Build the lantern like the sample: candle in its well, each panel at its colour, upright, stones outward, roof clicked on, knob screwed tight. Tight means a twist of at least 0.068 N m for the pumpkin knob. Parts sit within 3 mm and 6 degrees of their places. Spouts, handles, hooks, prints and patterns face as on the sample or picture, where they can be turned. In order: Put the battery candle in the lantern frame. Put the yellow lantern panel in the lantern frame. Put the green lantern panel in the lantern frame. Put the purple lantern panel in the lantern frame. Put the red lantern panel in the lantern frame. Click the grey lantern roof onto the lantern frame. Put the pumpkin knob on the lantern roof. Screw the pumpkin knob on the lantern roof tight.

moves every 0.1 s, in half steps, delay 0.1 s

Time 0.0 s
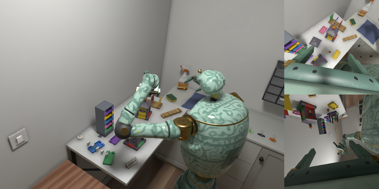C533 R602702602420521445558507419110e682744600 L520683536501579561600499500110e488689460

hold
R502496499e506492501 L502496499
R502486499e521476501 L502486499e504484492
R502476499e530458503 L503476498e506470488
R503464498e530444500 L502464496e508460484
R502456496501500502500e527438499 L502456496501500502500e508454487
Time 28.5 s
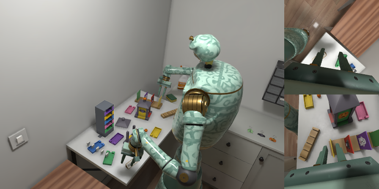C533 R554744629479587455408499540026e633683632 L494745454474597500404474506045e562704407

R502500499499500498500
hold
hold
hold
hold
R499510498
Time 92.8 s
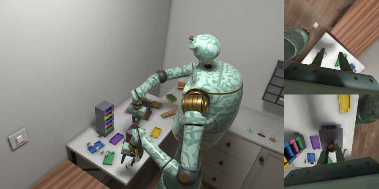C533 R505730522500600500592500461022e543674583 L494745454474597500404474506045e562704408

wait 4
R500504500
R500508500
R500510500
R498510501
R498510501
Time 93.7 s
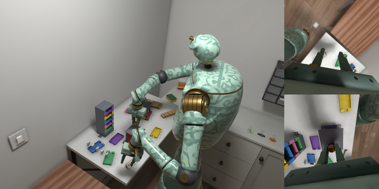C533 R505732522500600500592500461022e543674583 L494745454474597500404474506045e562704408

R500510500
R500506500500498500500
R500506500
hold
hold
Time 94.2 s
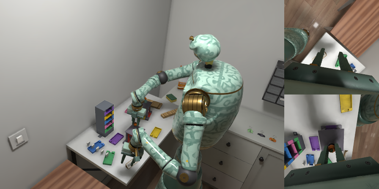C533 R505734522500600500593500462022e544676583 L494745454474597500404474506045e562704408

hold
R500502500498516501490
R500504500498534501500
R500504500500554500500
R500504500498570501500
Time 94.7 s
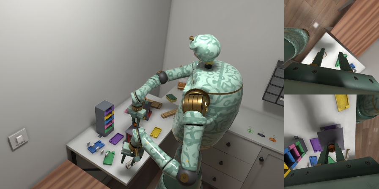C533 R505734522500600500585500447021e544675583 L494745454474597500404474506045e562704408

R500504500498588501500
R498504501497604500500
R498504501497612500500
R498504501497614500500
R498504501499614498500
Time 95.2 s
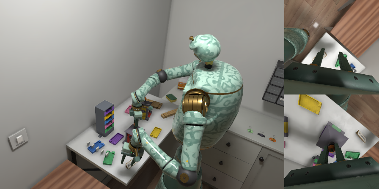C533 R505734522500600500512500401021e542673583 L494745454474597500404474506045e562704408

R500504503499612498500
R500504503497612500500
R501504504497614500500
R501506504499612498500
R500506503499612498500e498496501
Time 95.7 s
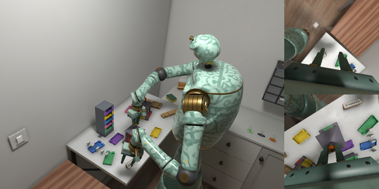C533 R504734522500600500421499439021e541670584 L494745454474597500404474506045e562704408

R500506503499614498500
R502506503499614498500
R502506503499614498500
R502506503499612498500
R504506502500612500500
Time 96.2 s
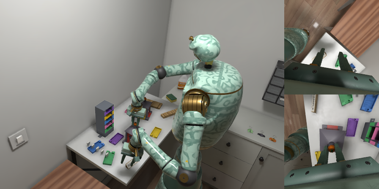C533 R504734522500600499407500537021e540666584 L494745454474597500404474506045e562704408

R504506502502608499500
R504506502499582498500
R506506501499554498500
R506506501500540500500
R506506501500538500500
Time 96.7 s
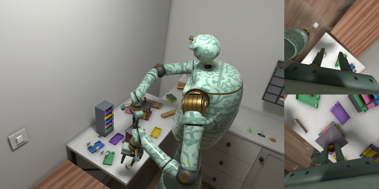C533 R504734522500600500457500591021e539663584 L494745454474597500404474506045e562704408

R504506499499538498500
R504506499499542498500
R506506501499568498500
R506506501499596498500
R506506501499608498500
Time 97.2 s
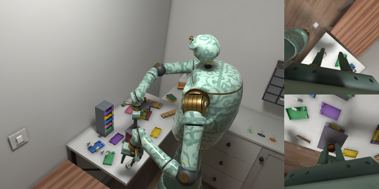C533 R504734522500600500507500600021e538661584 L494745454474597500404474506045e562704408

R506504498499610498500
R504504499499598498500
R506504501499582498500
R506502501500562500500
R506500501500544500500
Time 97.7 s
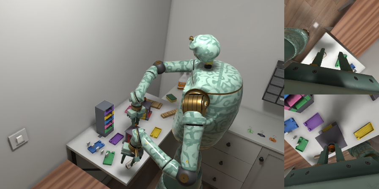C533 R504734522500600500580500559021e537657583 L494745454474597500404474506045e562704408

R503500500500524500500
R503500500
hold
hold
hold
R503500500499500498517
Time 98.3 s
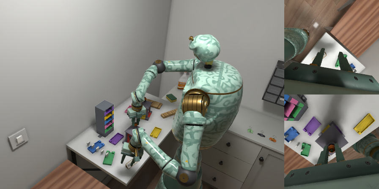C533 R504734522499600500588501547021e537655583 L494745454474597500404474506045e562704408

hold
hold
hold
R500500500500488500500
R500500500501466502500
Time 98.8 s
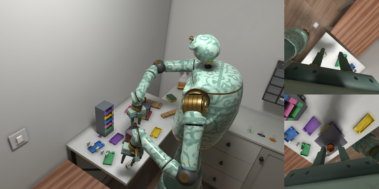C533 R505734522500600499588500547038e537655583 L494745454474597500404474506045e562704408

R500500500501440502500
R500500500501414502500
R501500502503400500500
R501498502503396500500
R500500500500394500500
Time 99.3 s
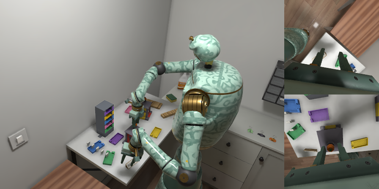C533 R505734522500600500536500593038e538658583 L494745454474597500404474506045e562704408

R500500500500394500500
R501500502501394502500
R500498500501396502500
R502500499501396502500
R502500499501396502500
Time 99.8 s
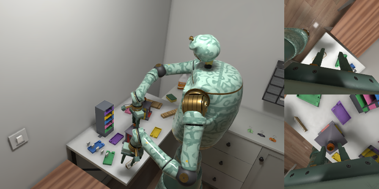C533 R504734522500600500443500582038e539663584 L494745454474597500404474506045e562704408

R501500502501396502500
R500500500501396502500
R500500500503394500500
R500500500503394500500
R501500502500394500500
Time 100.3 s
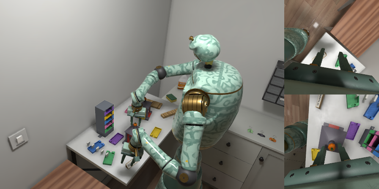C533 R504734522500600500400500499038e540667584 L494745454474597500404474506045e562704408

R501498502500396500500
R500500500501396502500
R502500499501394502500
R502498499501394502500
R500500500501394502500
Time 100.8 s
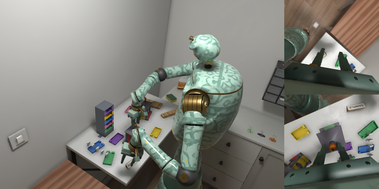C533 R505734522500600500445500416038e541670584 L494745454474597500404474506045e562704408

R501500502500396500500
R501500502500396500500
R500500500501396502500
R500500500501396502500e508518497
R500498500500394500500
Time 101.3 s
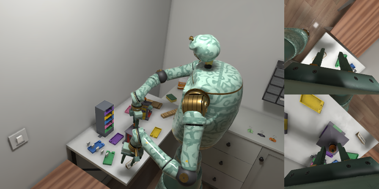C533 R504734522500600500539500408038e543674583 L494745454474597500404474506045e562704408

R502500499500396500500
R502500499501406502500
R500500500501426502500
R501498502500452500476
R501498502500478500500
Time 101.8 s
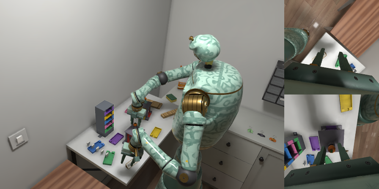C533 R504734522500600500594500465038e544677582 L494745454474597500404474506045e562704408

hold
hold
R502502499500510500500
R502504499500524500500
R502506499500542500490
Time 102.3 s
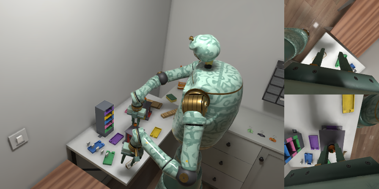C533 R504734522500600500594500466021e544677583 L494745454474597500404474506045e562704408

R502504499500560500500
R500504500500578500500
R500504500500594500500
R500504500500604500500
R498504501500608500500
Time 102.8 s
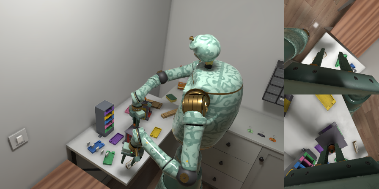C533 R505734522500600500552500415021e543675583 L494745454474597500404474506045e562704408

R497504502500608500500
R498504504500608500500
R498504504500610500500
R499506506500608500500
R499506506499608498500
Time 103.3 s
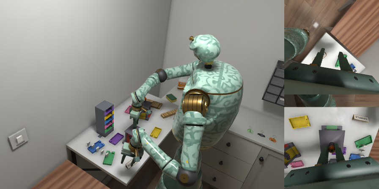C533 R505734521500600500457500410021e542672583 L494745454474597500404474506045e562704408

R499506506499610498500
R499506506500594497500
R500506507502566499500
R499506508502544499500e501504502
R498506507500538500500
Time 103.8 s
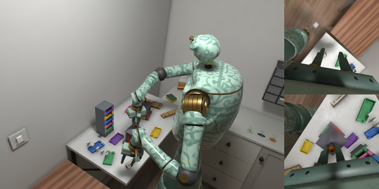C533 R505734521500600500406500466021e541669584 L494745454474597500404474506045e562704408

R498506507500536500500
R498506507502536499500
R499506506502554499500
R499506506502580499500
R500506507500600500500
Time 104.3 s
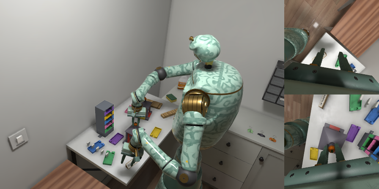C533 R505734521500600500400500508021e541669584 L494745454474597500404474506045e562704407

R500506507499608498500
R499506506499608498500
R501506504500606497500
R502506503500608497500
R504506502500608500500
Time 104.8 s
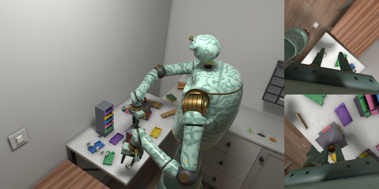C533 R504734522500600499450501587021e539665584 L494745454474597500404474506045e562704408

R504506502500610500500
R504506499499608498500
R504506499499608498500
R504506499499606498500
R504504502498600501500
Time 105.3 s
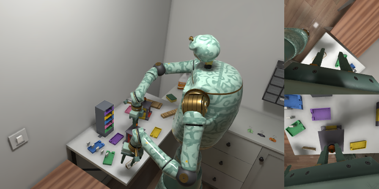C533 R504734522500600500537500593021e538660583 L494745454474597500404474506045e562704408

R504504502498590501500
R501502502498570501500
R500500500500554500500
R502498499500534500500
R502498499
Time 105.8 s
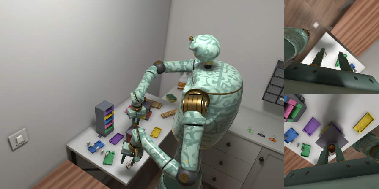C533 R504734522501600500591499542021e537656582 L494745454474597500404474506045e562704407

R500498500498504501500
R500498500
hold
hold
R500498500501500502517
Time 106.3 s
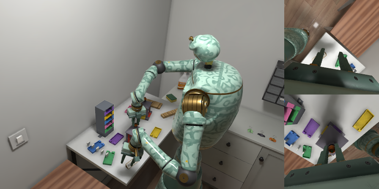C533 R505734522501600500592499539021e537656583 L494745454474597500404474506045e562704407

hold
hold
hold
R502500499498488501500
R502500496500464500500
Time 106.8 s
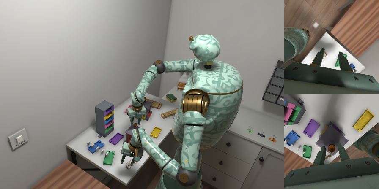C533 R504734522500600500592500539038e537656582 L494745454474597500404474506045e562704407

R504500495500438500500
R503500498500414500500
R501500502501398502500
R501500502501394502500
R500500500501394502500
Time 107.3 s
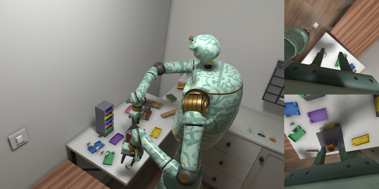C533 R505734521500600500552500585038e538659583 L494745454474597500404474506045e562704407

R500500500501394502500
R500500500501394502500
R500498500502394499500
R503500500502394499500
R503500500501392502500
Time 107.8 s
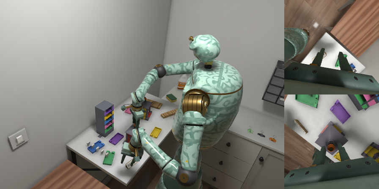C533 R505734521500600500449500586038e539664583 L494745454474597500404474506045e562704407

R500500500501392502500
R500500500501394502500
R500498500501396502500
R500500500501392502500
R500500500500394500500
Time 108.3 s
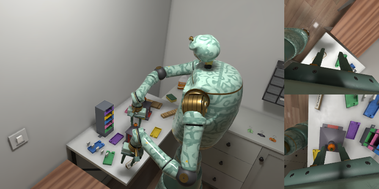C533 R505734521500600500401500514038e540668583 L494745454474597500404474506045e562704407

R501500502500394500500
R503500500501392502500
R500498500501394502500
R500498500501394502500
R500500500501394502500
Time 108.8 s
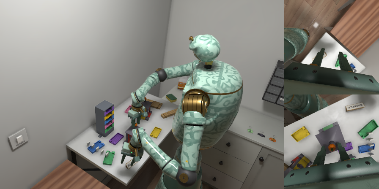C533 R505734521500600500442500418038e541671583 L494745454474597500404474506045e562704407

R502500499500394500500e509518498
R503500500500394500500
R501500502501392502500
R500500500501394502500
R500500500500392500500
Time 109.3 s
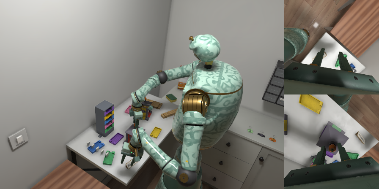C533 R505734521500600500527500404038e543675583 L494745454474597500404474506045e562704408

R500500500500394500500
R500500500501406502500
R502498499501426502500
R502498499500450500476
hold
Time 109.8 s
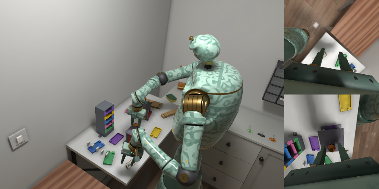C533 R505734521500600500594500465038e544677582 L494745454474597500404474506045e562704408

R501500502500496500500
hold
R501502502500508500500
R500506500500522500500
R500508500500542500490
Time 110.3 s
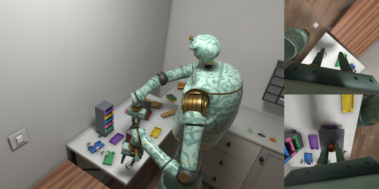C533 R505734521500600500594500466022e544677582 L494745454474597500404474506045e562704408

R500508500500562500500
R500508500500580500500
R500508500500596500500
R501508502498604501500
R500508503497608500500
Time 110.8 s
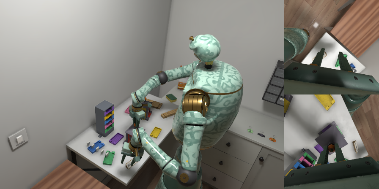C533 R505734521500600500551500414022e543676582 L494745454474597500404474506045e562704408

R500508503499606498500
R500508503499608498500e499500498
R500508503499608498500
R500508503499610498500
R500508503499610498500
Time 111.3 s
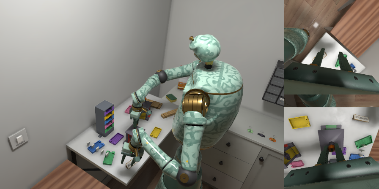C533 R505734521499600500457500410022e542674583 L494745454474597500404474506045e562704408

R500508503497608500500
R499508506497606500500
R499508506497608500500
R501508504497608500500
R501508504499608498500
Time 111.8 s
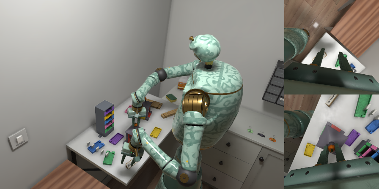C533 R505734521500600500401500487021e541670583 L494745454474597500404474506045e562704408

R500508503499608498500
R501508504499608498500
R502508503499608498500
R502508503499608498500
R502508503499608498500
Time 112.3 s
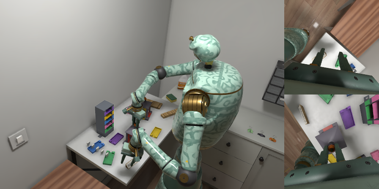C533 R504734521500600500434500576021e540667583 L494745454474597500404474506045e562704408

R504508502499608498500
R504506502499608498500
R504506502499608498500e500498500
R504506502497610500500
R504506502497608500500
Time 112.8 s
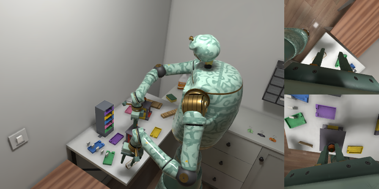C533 R504734521500600501528500596021e539663583 L494745454474597500404474506045e562704408

R504506499497600500500
R504506499497588500500
R503504500497572500500
R503500500497554500500
R502498499497534500500
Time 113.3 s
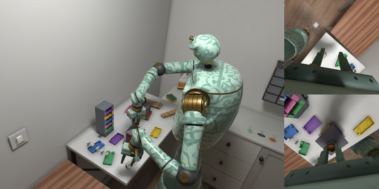C533 R505734521500600501588500548021e538660582 L494745454474597500404474506045e562704408

R502498499497516500500
hold
hold
hold
R502498499
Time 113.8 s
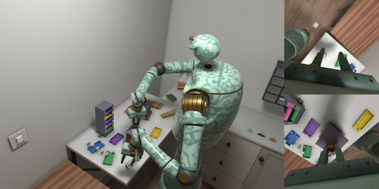C533 R505734521500600501592500538021e538659582 L494745454474597500404474506045e562704408

R502498499498500501517
hold
hold
hold
R500500500500488500500
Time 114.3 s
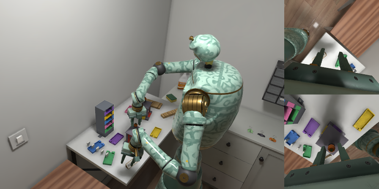C533 R505734521499600500592501538038e538659583 L494745454474597500404474506045e562704408

R500500500500466500500
R500500500500438500500
R501498502500412500500
R501500502503400500500
R500500500501394502500
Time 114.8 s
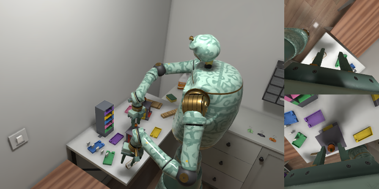C533 R505734521500600500560500580038e538661583 L494745454474597500404474506045e562704408

R502500499501392502500
R503500500501392502500
R500500500501394502500
R500500500502394499500
R500500500503392500500
